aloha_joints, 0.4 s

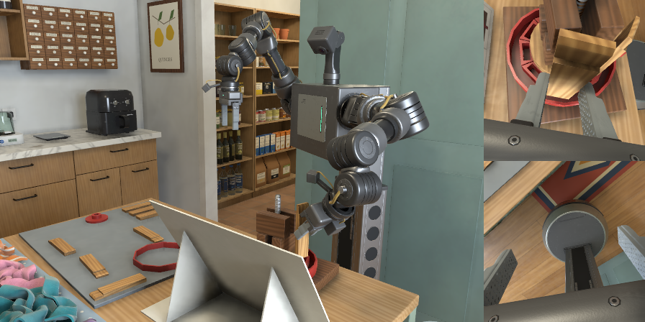R joints 149 -5 -133 100 -30 51 -160, 453 -11 354, 0 0 -100, 0 -100 0, 110. L joints 111 68 -135 57 -69 65 6, 463 583 169, 17 -69 -71, -97 -24 0, 33. Torso joints 736. Base. Camera 936 1411 563, -34 -91 -22, -94 35 0
[1.935, 1.190, -2.349, 0.990, -1.200, 1.131, 0.096, 0.30, 2.596, -0.096, -2.324, 1.738, -0.528, 0.883, -2.797, 1.00, 0.736, 0.000, 0.000, 0.000]

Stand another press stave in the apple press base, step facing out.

[1.887, 1.224, -2.264, 1.055, -1.153, 1.063, 0.166, 0.00, 2.596, -0.096, -2.323, 1.737, -0.528, 0.883, -2.797, 1.00, 0.736, 0.000, 0.000, 0.000]
